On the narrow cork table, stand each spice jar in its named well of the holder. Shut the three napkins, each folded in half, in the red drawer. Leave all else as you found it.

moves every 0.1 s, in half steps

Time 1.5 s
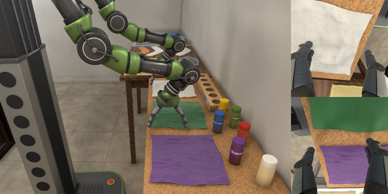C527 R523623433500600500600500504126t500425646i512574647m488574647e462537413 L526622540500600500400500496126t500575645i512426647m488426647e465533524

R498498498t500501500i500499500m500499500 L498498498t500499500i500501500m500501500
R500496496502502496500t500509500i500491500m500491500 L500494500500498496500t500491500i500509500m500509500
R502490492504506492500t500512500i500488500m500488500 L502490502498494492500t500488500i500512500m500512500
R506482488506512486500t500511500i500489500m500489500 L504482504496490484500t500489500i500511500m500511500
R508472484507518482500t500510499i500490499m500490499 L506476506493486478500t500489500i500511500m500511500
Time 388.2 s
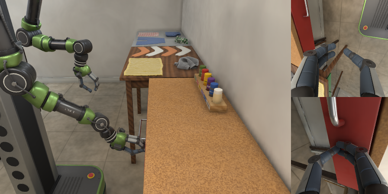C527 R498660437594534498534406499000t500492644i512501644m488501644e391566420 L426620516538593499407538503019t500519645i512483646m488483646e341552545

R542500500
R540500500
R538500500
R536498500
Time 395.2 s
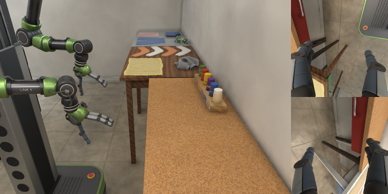C527 R449633433566575499575434498126t500425645i512574646m488574647e347558404 L426620516538593499407538503126t500575645i512426646m488426647e340552545

R465464493501500514500
R467470495499500512500
R471474495499500512500
R476476496499500510500
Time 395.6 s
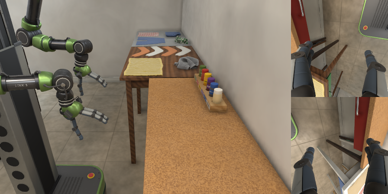C527 R443628433561580499580439498126t500425645i512574646m488574647e344556404 L426620516538593499407538503126t500575645i512426646m488426647e340552545

R482480498501500508500
R488486499
hold
hold
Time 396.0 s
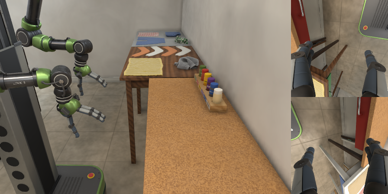C527 R441626432558582499582442498126t500425645i512574646m488574647e343556404 L426620516538593499407538503126t500575645i512426646m488426647e340552545

hold
hold
hold
hold
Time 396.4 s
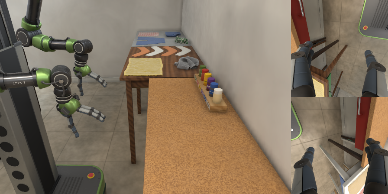C527 R441626432558582499582442498126t500425645i512574646m488574647e343555404 L426620516538593499407538503126t500575645i512426646m488426647e340552545

hold
hold
hold
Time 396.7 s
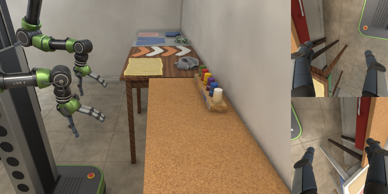C527 R441626432558582499582442498126t500425645i512574646m488574647e343555404 L426620516538593499407538503126t500575645i512426646m488426647e340552545

hold
hold
hold
hold
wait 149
done
